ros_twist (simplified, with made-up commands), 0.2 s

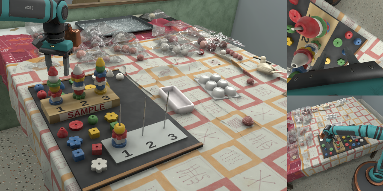R 388 530 131, -1 -2 -100, -83 56 0, 57. Camera 337 -487 636, 31 80 -52, 94 -33 7

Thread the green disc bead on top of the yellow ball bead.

twist: {linear: {x: -0.013, y: 0.030, z: -0.147}, angular: {x: 0.02, y: -0.05, z: -0.04}}
gripper: {position: 0.057}
